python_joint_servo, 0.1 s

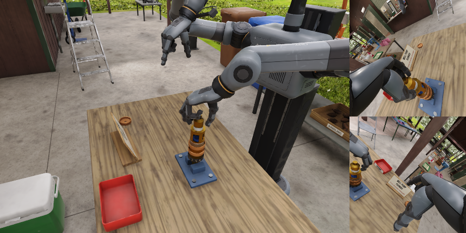R joints 75 65 -32 106 -108 101 -131, 523 -130 340, 0 0 -100, 100 0 0, 71, tips 17 -13 122, 29 105 124, 6 44 75, -13 40 67. L joints 110 74 -100 112 112 -41 0, 583 102 222, 1 1 -100, -59 81 0, 40, tips 17 -18 124, 26 -75 125, 6 -75 125, -13 -40 67. Torso joints 602. Base. Camera 947 520 625, -44 -68 -58, -84 54 1
right.servo_j([1.306, 1.136, -0.562, 1.848, -1.890, 1.760, -2.289])
right.gripper.move(0.071)
right.move_thumb(0.017, -0.013, 0.122)
right.move_index(0.029, 0.105, 0.124)
right.move_middle(0.006, 0.044, 0.075)
right.move_ring(-0.013, 0.040, 0.067)
left.servo_j([1.917, 1.291, -1.742, 1.958, 1.953, -0.722, 0.004])
left.gripper.move(0.040)
left.move_thumb(0.017, -0.018, 0.124)
left.move_index(0.026, -0.075, 0.125)
left.move_middle(0.006, -0.075, 0.125)
left.move_ring(-0.013, -0.040, 0.067)
torso.move(0.602)
base.move(0.000, 0.000, 0.000)

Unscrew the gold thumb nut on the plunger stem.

right.servo_j([1.301, 1.139, -0.561, 1.851, -1.889, 1.757, -2.289])
right.move_index(0.029, 0.105, 0.123)
right.move_middle(0.006, 0.043, 0.075)
left.servo_j([1.688, 1.216, -1.448, 1.753, 2.206, -0.973, -0.583])
left.move_middle(0.006, -0.075, 0.124)
torso.move(0.603)
